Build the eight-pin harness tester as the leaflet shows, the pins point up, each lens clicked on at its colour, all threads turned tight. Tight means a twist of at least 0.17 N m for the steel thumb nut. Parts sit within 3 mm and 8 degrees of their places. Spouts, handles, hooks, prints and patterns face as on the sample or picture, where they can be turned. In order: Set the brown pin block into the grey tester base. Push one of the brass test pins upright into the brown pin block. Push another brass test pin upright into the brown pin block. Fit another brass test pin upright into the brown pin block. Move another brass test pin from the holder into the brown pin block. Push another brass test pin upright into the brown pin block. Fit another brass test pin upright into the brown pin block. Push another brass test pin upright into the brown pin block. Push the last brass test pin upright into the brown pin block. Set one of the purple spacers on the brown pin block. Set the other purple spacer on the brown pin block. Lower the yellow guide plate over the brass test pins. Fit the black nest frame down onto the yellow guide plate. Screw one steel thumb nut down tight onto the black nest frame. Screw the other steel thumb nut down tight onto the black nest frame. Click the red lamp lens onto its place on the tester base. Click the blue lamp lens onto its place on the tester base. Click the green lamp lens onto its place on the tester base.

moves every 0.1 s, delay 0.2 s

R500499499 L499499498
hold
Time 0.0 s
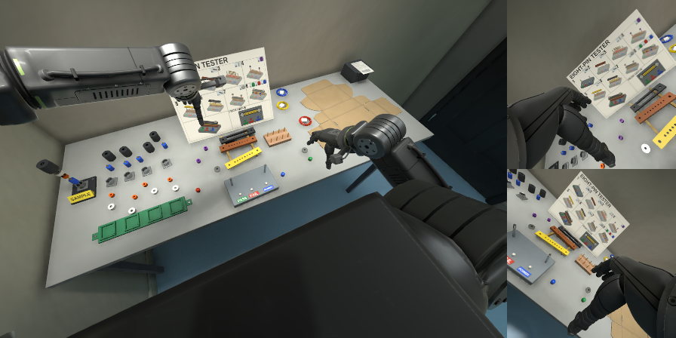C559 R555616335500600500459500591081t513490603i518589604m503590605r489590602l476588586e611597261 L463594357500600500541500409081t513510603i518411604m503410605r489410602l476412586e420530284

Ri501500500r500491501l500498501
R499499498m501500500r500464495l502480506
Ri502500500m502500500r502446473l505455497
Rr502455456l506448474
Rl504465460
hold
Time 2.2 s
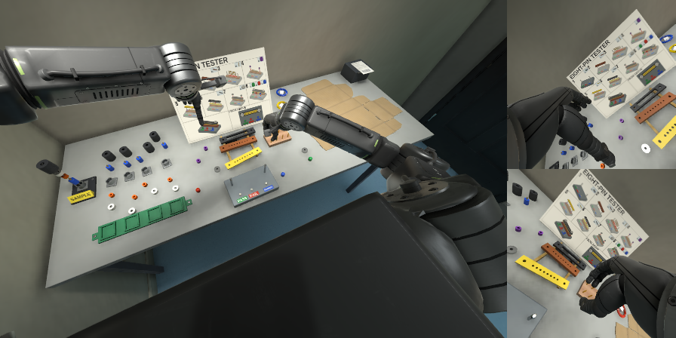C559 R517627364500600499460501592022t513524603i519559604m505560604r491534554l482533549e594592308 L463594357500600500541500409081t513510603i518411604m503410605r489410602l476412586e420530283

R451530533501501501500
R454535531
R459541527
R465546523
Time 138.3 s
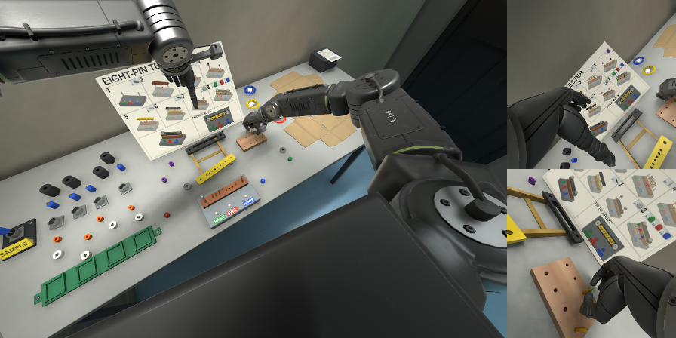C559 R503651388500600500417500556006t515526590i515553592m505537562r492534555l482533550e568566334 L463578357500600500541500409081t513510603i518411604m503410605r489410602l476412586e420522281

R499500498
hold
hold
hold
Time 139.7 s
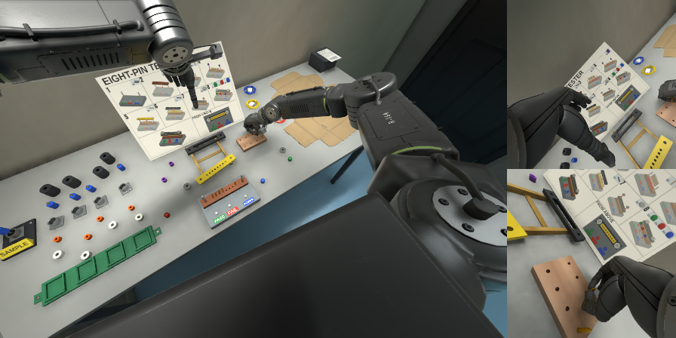C559 R503652388500600500417500556000t514530591i516545592m505537562r492534555l482533550e568567334 L463578357500600500541500409081t513510603i518411604m503410605r489410602l476412586e420522281

R500497498t501504498i501496498
R499488496t500503499i500497499m500500497l500500498
R498477492t500502500m500500497r500500498l500500498
R493471477500501500500
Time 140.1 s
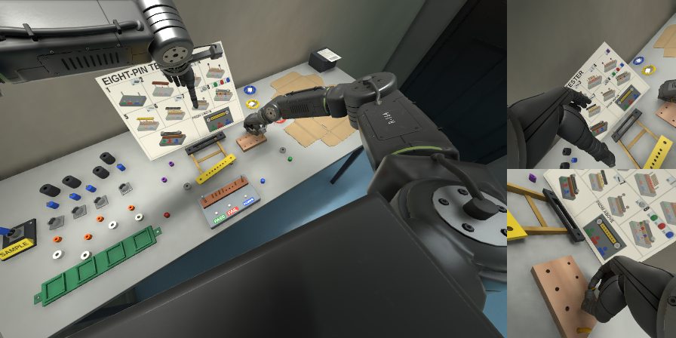C559 R503652388500600500417500556000t515530590i516544591m505537560r492534553l482533548e568567334 L463578357500600500541500409081t513510603i518411604m503410605r489410602l476412586e420522281

R488472459500503500500e516477500
R483477445500504501500t500503499l500501499e522490495
R480482438501505502500m500500499r500501499l500501499
R479485436502506502500t500504498i501496498r500501498
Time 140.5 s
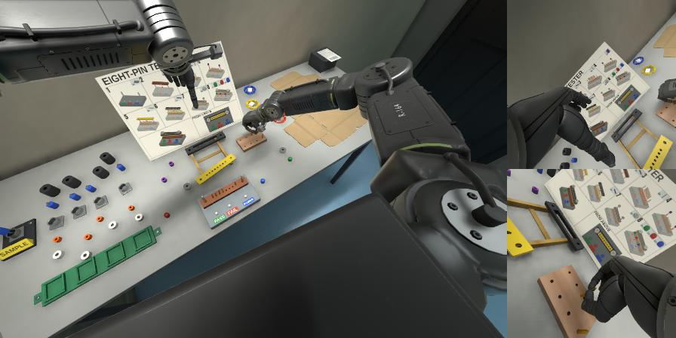C559 R501645382500600500418500557000t515530590i516544592m506537557r492534551l482533547e572559334 L463578357500600500541500409081t513510603i518411604m503410605r489410602l476412586e420522280

R479488436502506502500m500500498l500501498
R479490436502506502500t500505498m500500498r500500498
R479491436501506503500m500500498r500501498
R479492435501506503500i501495497m500501498l500500498e490518499
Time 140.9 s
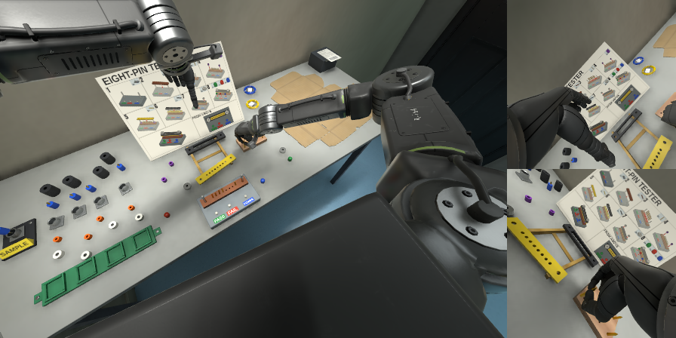C559 R494639361499600502422498562000t515530590i516544592m506537556r492535550l482534545e579562331 L463578357500600500541500409081t513510603i518411604m503410605r489410602l476412586e420523281

R479493435501506502500t501505498
R479495437501505502500
R480495440501504501500e471518504
R484496450501503501500e472514504
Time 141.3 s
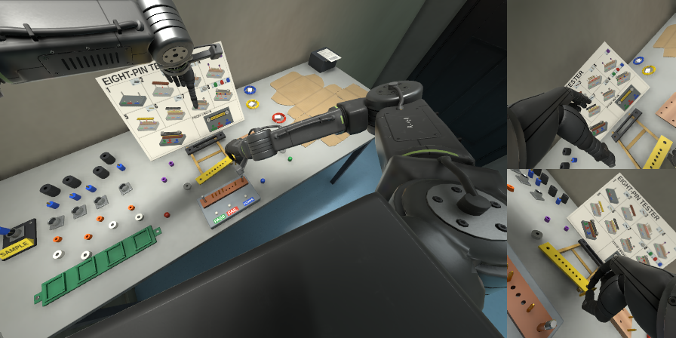C559 R488637340496600504427494568000t514531590i517544592m506538554r492536548l482535543e578569330 L463578357500600500541500409081t513510603i518411604m503410605r489410602l476412586e420523281

R488497461e475510503
R493499477500501500500
Rt501504498r499500499
R499500496t501502499i499497498m500500501r499500500l500500501
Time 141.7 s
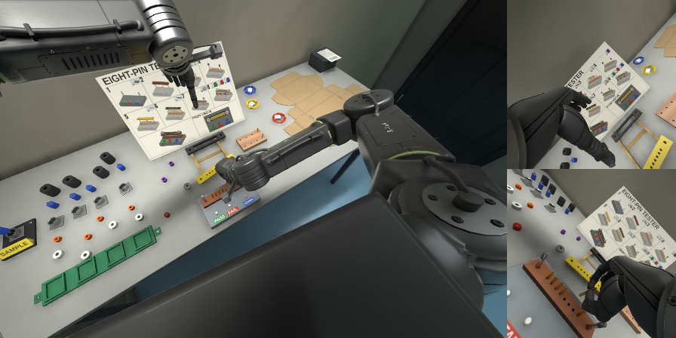C559 R482635322495600506430492571000t515531590i517544592m506538553r492536548l482535543e569575331 L463578357500600500541500409081t513510603i518411604m503410605r489410602l476412586e420523281

Rm500499502r500499501l501500502
Rm500499503r500499502l501499502
Rr500499502l501499502
hold
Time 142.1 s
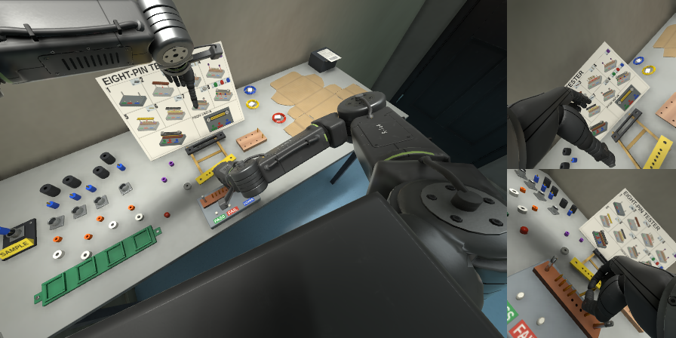C559 R481635319495600506430492571000t515530590i516544592m506538554r491536548l482535543e567576331 L463578357500600500541500409081t513510603i518411604m503410605r489410602l476412586e420523281

hold
R500500500
hold
hold
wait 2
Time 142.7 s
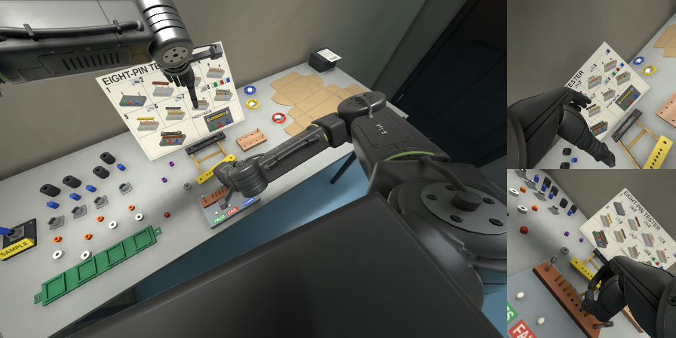C559 R481635319495600506430492571000t515530590i516544592m506537556r491535550l482534545e567576331 L463578357500600500541500409081t513510603i518411604m503410605r489410602l476412586e420523281

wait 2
R500506496503500498500
R500513493506501496500
R499517493
R499515496
R500511500501500499500
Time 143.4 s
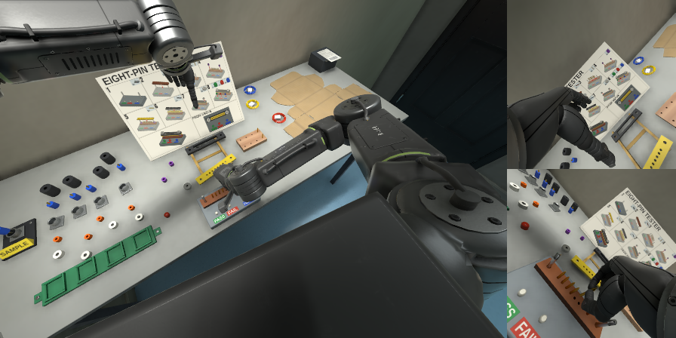C559 R481638319497600509430491571000t515530590i516544592m506537556r491535550l482534545e566577331 L463578357500600500541500409081t513510603i518411604m503410605r489410602l476412586e420523281

R500507502
R500505502
R499503502
R499502501
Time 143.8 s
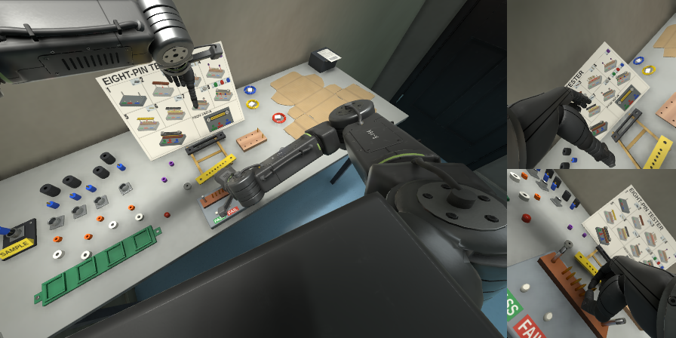C559 R481642319499599511430491571000t515530590i516544592m506537556r491535550l482534545e564580330 L463578357500600500541500409081t513510603i518411604m503410605r489410602l476412586e420523281

R500501501
R500501499
R500501499
hold
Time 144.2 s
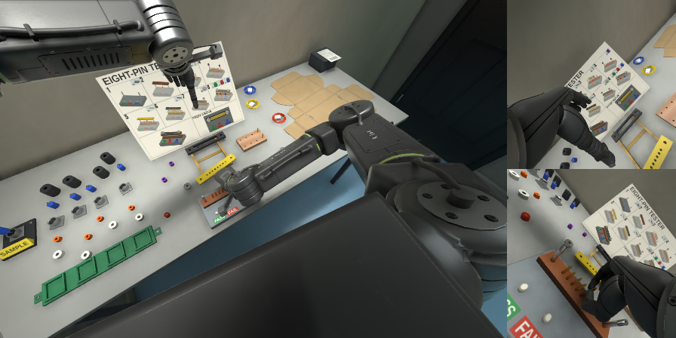C559 R481643320499599511430491571000t515530590i516544592m506537556r491535550l482534545e564580330 L463578357500600500541500409081t513510603i518411604m503410605r489410602l476412586e420523281

hold
R500500499
hold
hold
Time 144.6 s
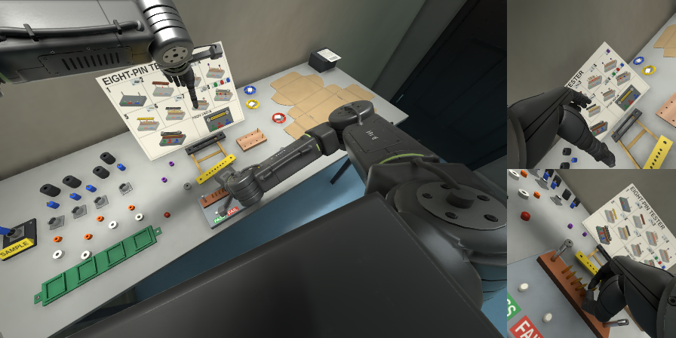C559 R481643319499599511430491571000t515530590i516544592m506537556r491535550l482534545e564581330 L463578357500600500541500409081t513510603i518411604m503410605r489410602l476412586e420523281

R500502499
R500504499
R500504499
R500503499
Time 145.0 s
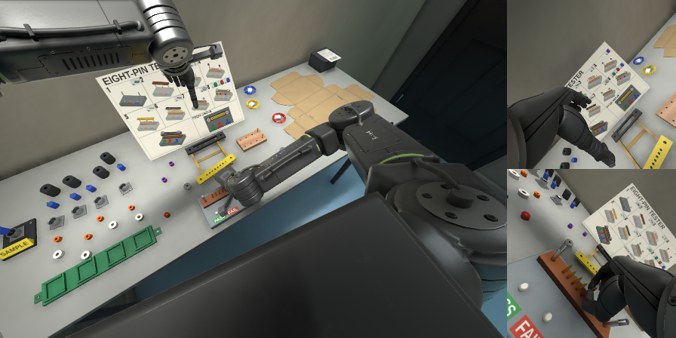C559 R481644320499599511430491571000t515530590i516544592m506537556r491535550l482534545e564581330 L463578357500600500541500409081t513510603i518411604m503410605r489410602l476412586e420523281

hold
Rt500504499
Ri501496498m500500499
Ri500497499
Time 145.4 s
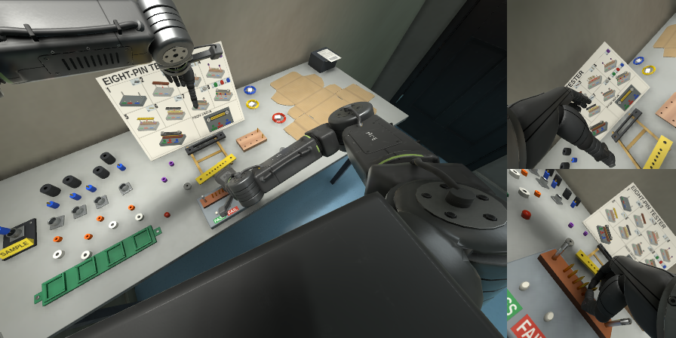C559 R481644320499599511430491571000t515530590i516544591m506537556r491535550l482534545e564581330 L463578357500600500541500409081t513510603i518411604m503410605r489410602l476412586e420523281

Rt500501500i500499500m500500499
Rt500499500i500501500m500500501
Rt500498500m500500501
Rt500497500i500502500
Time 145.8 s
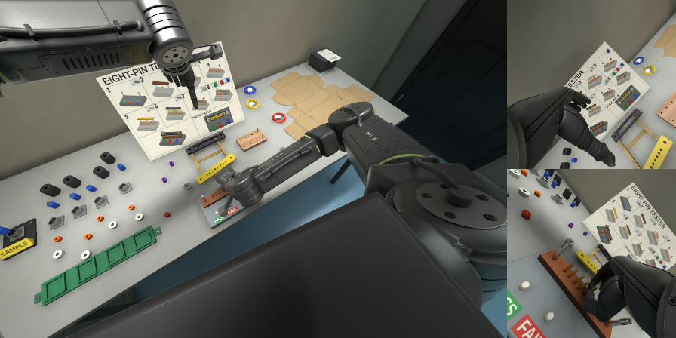C559 R481644320499599511430491571000t515530590i516544592m506537555r491535550l482534545e564581330 L463578357500600500541500409081t513510603i518411604m503410605r489410602l476412586e420523281

Rt500497500i499503500
Rt500496500i499505500
Rt500498500i499506500m500500502r500500502l500500501
Rr500499503l500500502
Rm500500505r500499504l500500503
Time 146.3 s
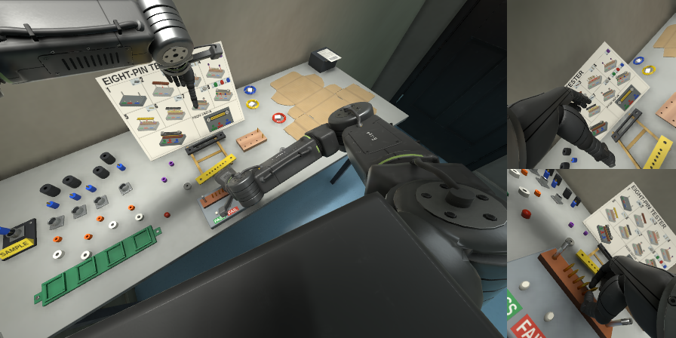C559 R481645319499599511430491571002t515527590i515547592m506537556r491535550l482534545e564581329 L463578357500600500541500409081t513510603i518411604m503410605r489410602l476412586e420523281

R500498499
R500490499e499493504
R500483498t500500501r500500502l500500501e500490505
R504481495499500501500m499500501l500500501e505489504
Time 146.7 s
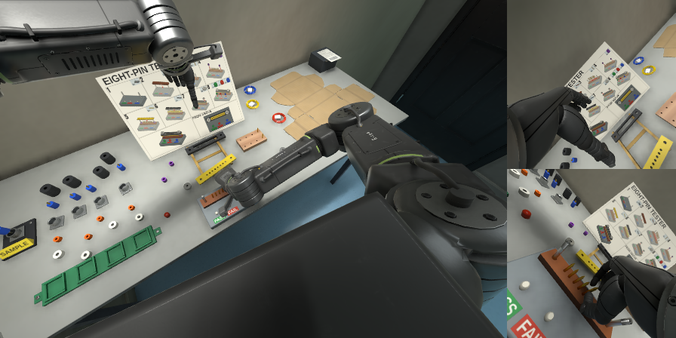C559 R481645319499599511430491571006t515526590i515552592m506537560r491534554l482534548e564581329 L463578357500600500541500409081t513510603i518411604m503410605r489410602l476412586e420523281

R508485492497500502500
R509492492496499503500
R508498493496499504500
R505501496
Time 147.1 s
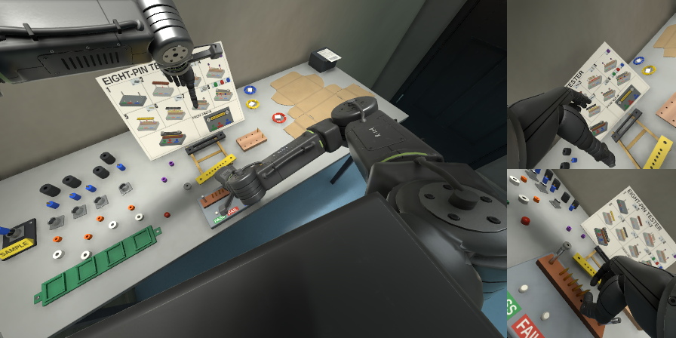C559 R482639318498599510431491571006t515526591i515552592m505537562r491534555l482534549e566578331 L463578357500600500541500409081t513510603i518411604m503410605r489410602l476412586e421523281

hold
hold
hold
hold
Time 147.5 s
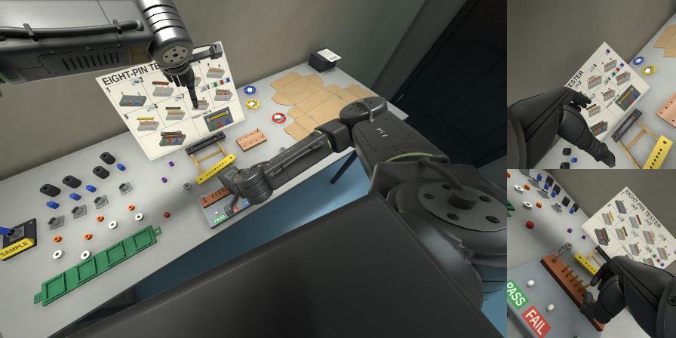C559 R484639317494600506430491571006t515526591i515552592m505537562r491534555l482534549e569578330 L463578357500600500541500409081t513510603i518411604m503410605r489410602l476412586e420523281

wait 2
R499501499
R499502500
R499503500
R499504499
R499506499
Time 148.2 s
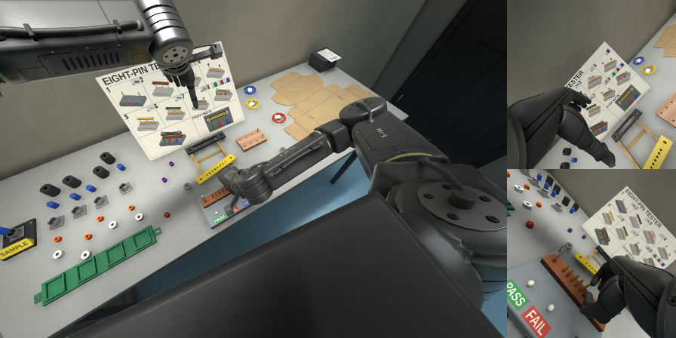C559 R484639317494600506430492571006t515526591i515552592m505537562r491534555l482534549e569578330 L463578357500600500541500409081t513510603i518411604m503410605r489410602l476412586e420523281

R499508499
R499511500i500501501
R499513500
R500511500i499502503
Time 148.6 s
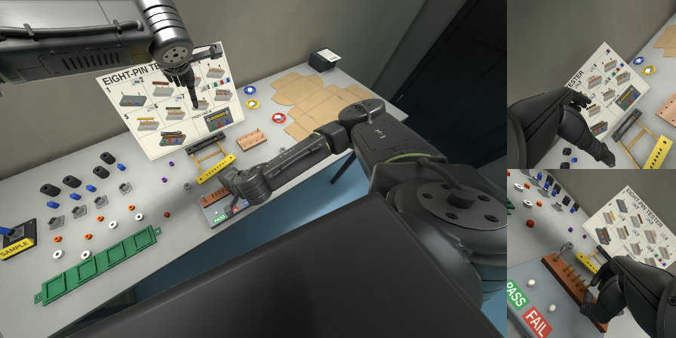C559 R483641317494600506430491571005t515526591i515551590m505537562r491534555l482534549e569579330 L463578357500600500541500409081t513510603i518411604m503410605r489410602l476412586e420523281

R500507499i499503503
hold
Ri499505505
Ri499505506
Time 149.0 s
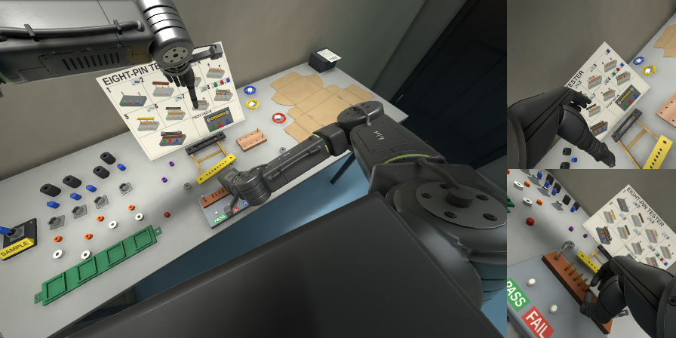C559 R483643318493600507430491571005t515526591i516550588m505537562r491534555l482534549e569580329 L463578357500600500541500409081t513510603i518411604m503410605r489410602l476412586e420523281

R501504499i498505506
R502496501i498506507
R503486506
R508480522499499499500i498506506e514476506
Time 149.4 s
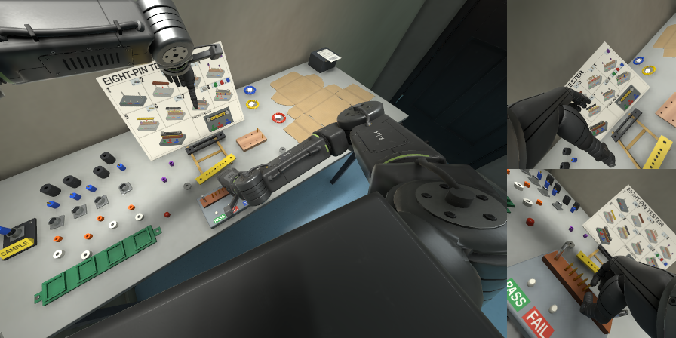C559 R483643318493600506430491571005t515526591i515551589m505537562r491534555l482534549e569580329 L463578357500600500541500409081t513510603i518411604m503410605r489410602l476412586e420523281

R513477538499498499500i499503502e523466506
R518480551499496499500i501498497
R521485557499496498500i501496496
R521489561499495498500
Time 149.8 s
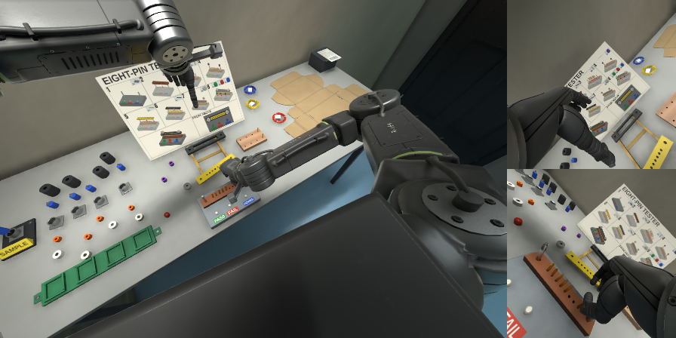C559 R486636326495600505429492570008t515526591i514557596m505537562r491534555l482534549e573574330 L463578357500600500541500409081t513510603i518411604m503410605r489410602l476412586e421522281

R521493562499495498500i500498498
R521496562499495499500
R521498561499495499500e506478501
R522500561499495499500e498478504
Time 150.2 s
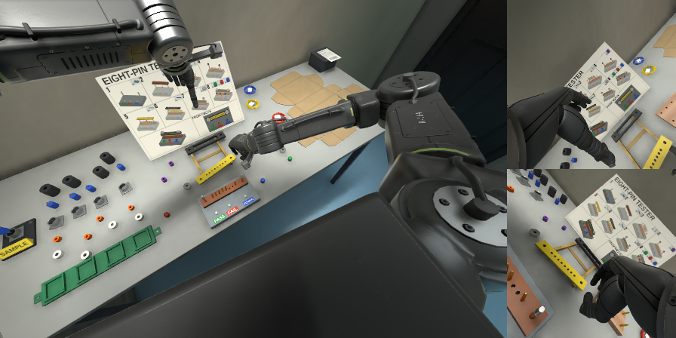C559 R493633347497600503425495566006t515526591i515553592m505537562r491534555l482534549e582563330 L463578357500600500541500409081t513510603i518411604m503410605r489410602l476412586e420522281

R521501560499495498500
R521504560499495498500
R521507560499496498500
R520512558500496499500
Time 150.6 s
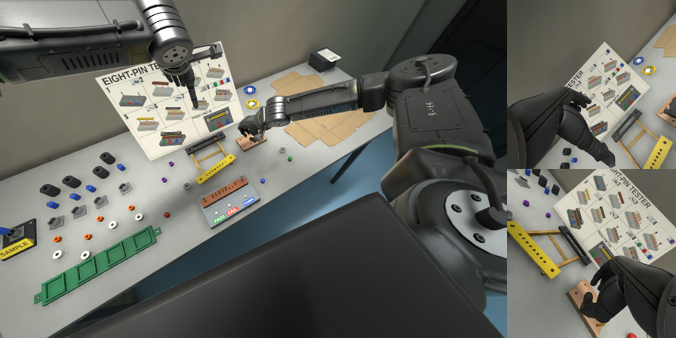C559 R501634368498600501421498561006t515526591i515553592m505537562r491534556l482534549e583556330 L463578357500600500541500409081t513510603i518411604m503410605r489410602l476412586e420523281

R518516554
R513520539501498500500
R508521522
R503516508
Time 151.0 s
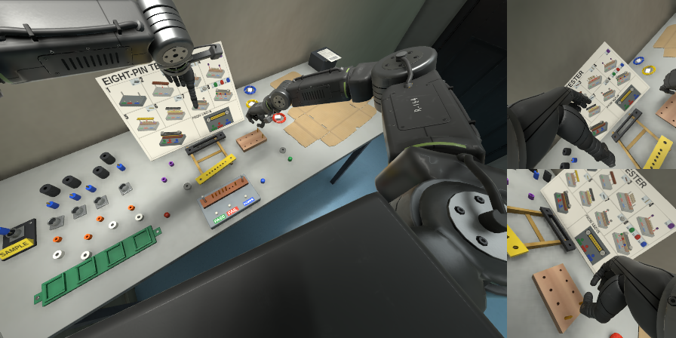C559 R507638388499600500418499557006t515526591i515553592m505537562r491534556l482534549e576555333 L463578357500600500541500409081t513510603i518411604m503410605r489410602l476412586e420523281

R501509501
hold
hold
hold
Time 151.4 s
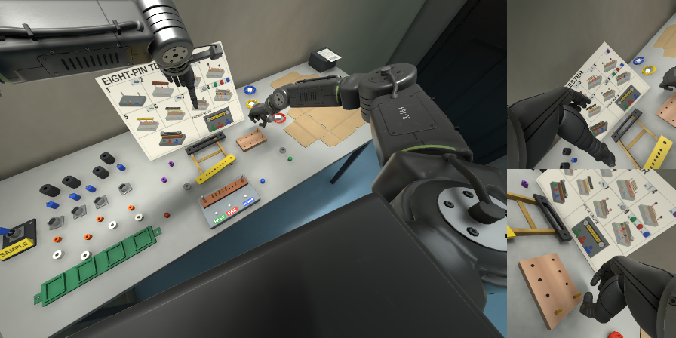C559 R509644392499600500418499557006t515526591i515553592m505537562r491534556l482534549e573562333 L463578357500600500541500409081t513510603i518411604m503410605r489410602l476412586e420522281

hold
hold
R499499497
hold
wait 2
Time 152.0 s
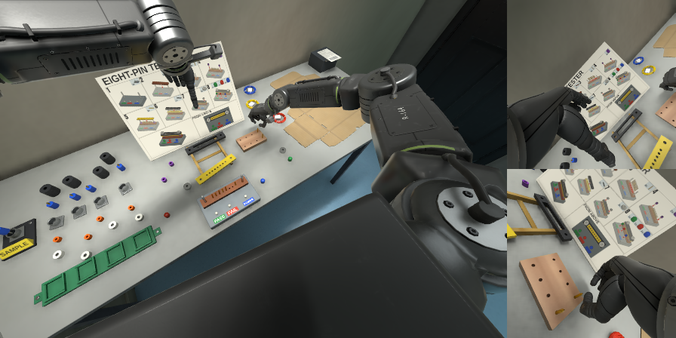C559 R509644392499600500418499557006t515526591i515553592m505537562r491534556l482534549e573562333 L463578357500600500541500409081t513510603i518411604m503410605r489410602l476412586e420523281

R500505498500500499500
R500511497
R499516497
R499517498
R500514499
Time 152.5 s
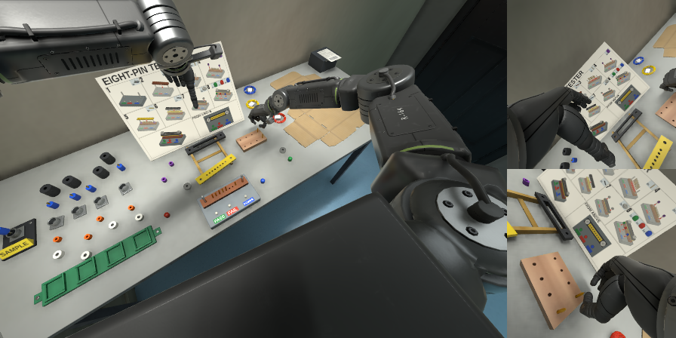C559 R509646392500600500418500557006t515526591i515553592m505537562r491534556l482534549e572563333 L463578357500600500541500409081t513510603i518411604m503410605r489410602l476412586e420522281

R500511498
R499507498
hold
R500501498
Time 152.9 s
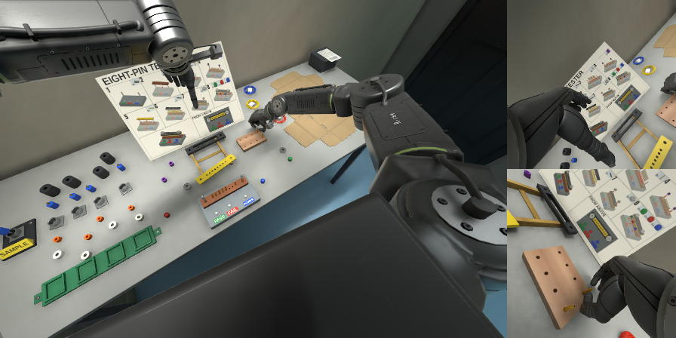C559 R509651392500600500418500557006t515526591i515553592m505537562r491534556l482534549e571567333 L463578357500600500541500409081t513510603i518411604m503410605r489410602l476412586e420522281

hold
R500499498
hold
hold
hold
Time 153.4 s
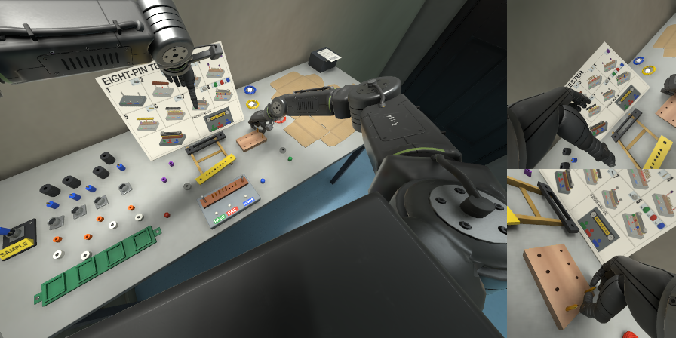C559 R509652392500600500418500557006t515526591i515553592m505537562r491534556l482534549e570568333 L463578357500600500541500409081t513510603i518411604m503410605r489410602l476412586e420522281

Rt500501500i500497500l501499501
Rt500503499i501495500
Rt500503500
Rt500504500i501495500
Ri500495500
Rt500503500i500495500
Rt500503500i501495500
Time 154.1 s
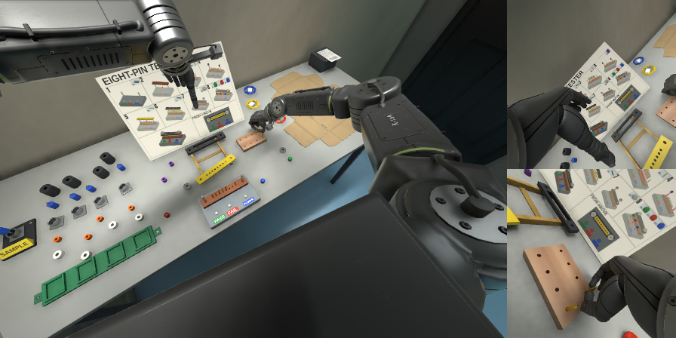C559 R509652392500600500418500557001t515529591i516548592m505537562r491534556l482533550e570568333 L463578357500600500541500409081t513510603i518411604m503410605r489410602l476412586e420522281

Rt500500499i500499499
Rt500503498i500497498m500500499r500500498l500500499
Ri500497497m501500497l500500498
R500497498t501504498i501496498r500500497
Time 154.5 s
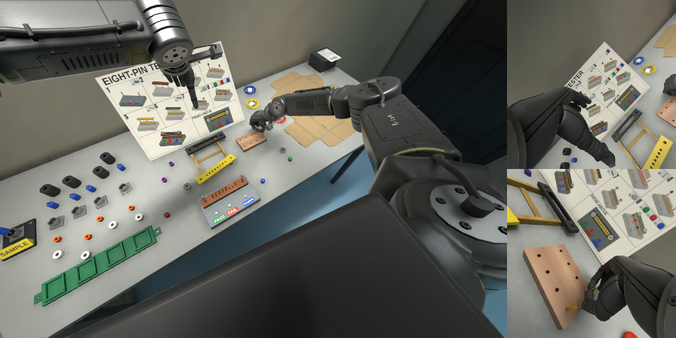C559 R509652392500600500418500557000t515531591i516545593m505537562r491534556l482533550e570568333 L463578357500600500541500409081t513510603i518411604m503410605r489410602l476412586e420522281

R499487497m500500497l501500498
R497476493m500500497r500500498l501500498e506479503
R491468478500501500500t500502499i500497499r500500498
R486467459500502500500r500501498l500501499e514459502
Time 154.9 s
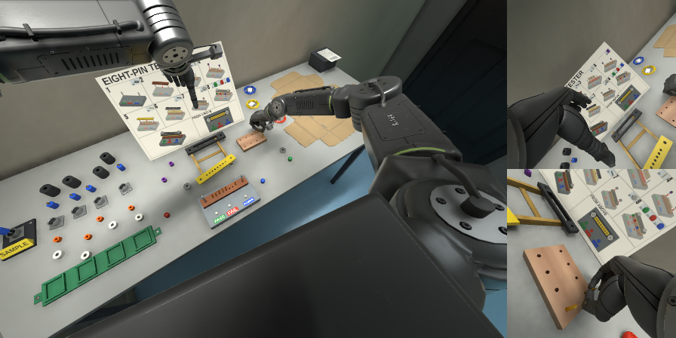C559 R509651392500600500418500557000t515531590i516545592m506537559r492534553l482533548e571567333 L463578357500600500541500409081t513510603i518411604m503410605r489410602l476412586e420522281

R481473443500503501500t500503499l500501499e522478496
R478479435501504501500i501497498e527500490
R476485433501506502500t500504498i501496497m500500499r500501498l500501499e524514489
R476488434502506502500t500505498m500501498l500500498
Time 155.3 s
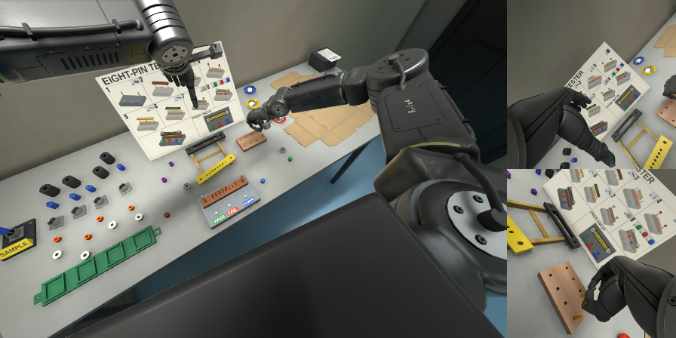C559 R505641381500600500419500558000t515531590i516544592m506537557r492534551l482534546e576555333 L463578357500600500541500409081t513510603i518411604m503410605r489410602l476412586e420522280

R475491434502506503500i501495497m500500498
R475493434502506503500m500500498r500501498l500500498
R475494433501506503500m500500498
R476496433501506502500t501505498r500501498l500501499
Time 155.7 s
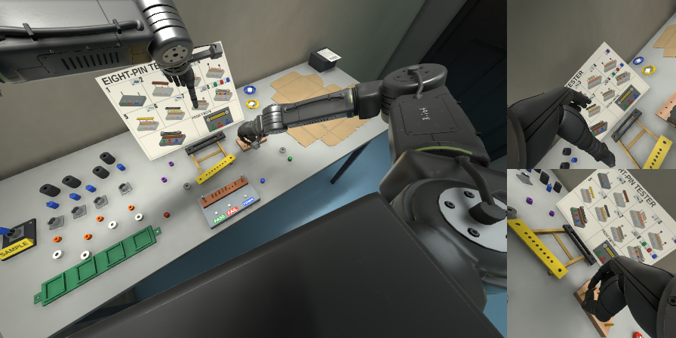C559 R497637359498600503423497563000t515531590i516544592m506537555r492535549l482534545e583561330 L463578357500600500541500409081t513510603i518411604m503410605r489410602l476412586e420523281

R477497434501505502500e477522503
R478498438501505501500e472521505
R481498447501503501500e470515506
R485498459500502501500e474512504
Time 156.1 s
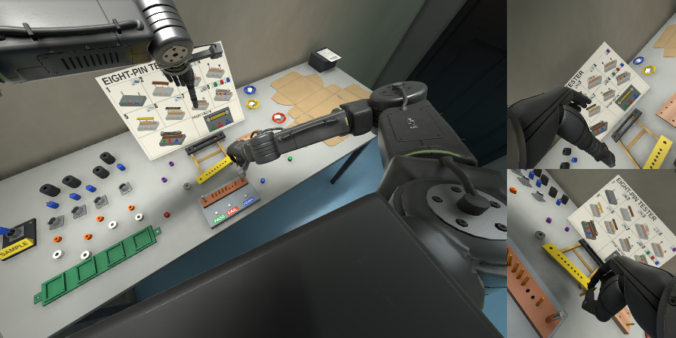C559 R489635337496600505428494569000t515531590i517544592m506537553r492536547l482535543e579569330 L463578357500600500541500409081t513510603i518411604m503410605r489410602l476412586e420522281

R491499475
hold
Rt501503498i500496498
Rt501502499i500498499m500500501r500499501l500500501
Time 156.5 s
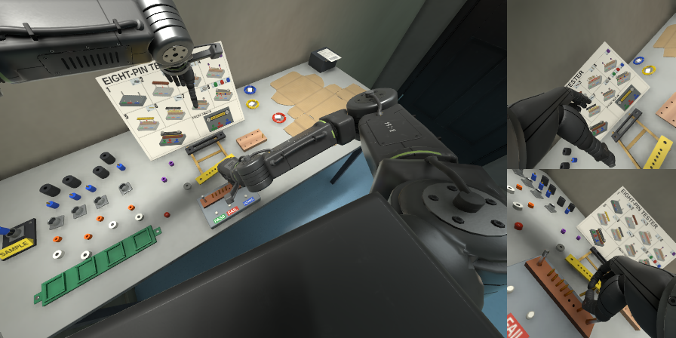C559 R484635322494600506430492571000t515531590i517544592m506537553r492536547l482535543e571574331 L463578357500600500541500409081t513510603i518411604m503410605r489410602l476412586e421522281

Rm500500502r500499502l500499502
Rm500500503r500499503
Rl501499502
hold
